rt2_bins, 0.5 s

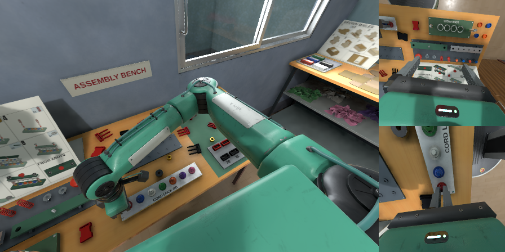R 337 103 42, 0 0 -100, -100 -9 0, 7. L 385 401 286, -1 0 -100, 0 100 0, 110. Base. Camera 125 -31 571, 61 -29 -74, -42 -91 0

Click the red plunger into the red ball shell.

0 128 128 122 128 128 128 255 128 128 128 128 128 128 0 128 128 128
